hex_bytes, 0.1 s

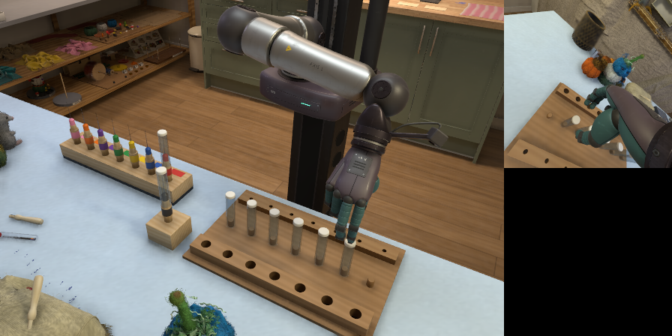R 191 523 554, 0 100 1, -51 0 -86, 53, tips 15 12 124, 24 81 125, 7 81 125, -10 40 66, -21 39 59. Base. Camera 666, 1 58 81, 100 -1 0

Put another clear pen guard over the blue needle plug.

8037F782380080080071D800800800800800800800800800800800800800800800800800800
